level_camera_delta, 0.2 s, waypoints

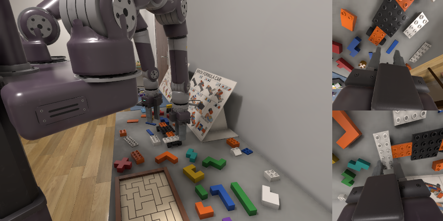R 50 400 713, -1 100 -1, -32 0 95, 31. L -75 370 839, 0 100 0, -66 0 -76, 39. Base. Camera 447, -1 37 93, 100 3 0

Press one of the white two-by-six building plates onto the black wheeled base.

R500502499500500500469 L500500500 B500500500
